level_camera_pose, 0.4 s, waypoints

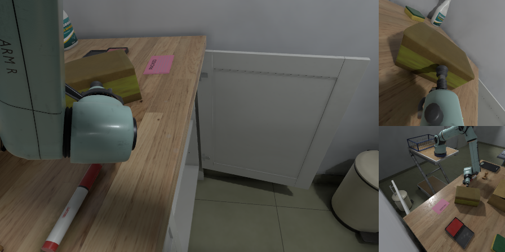R -210 221 402, -39 14 91, 55 -76 35, 0. Camera 1199, -5 65 76, 100 8 0
R447555350461514591555424535000

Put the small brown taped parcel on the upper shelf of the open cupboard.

R446555354461514591555424535000
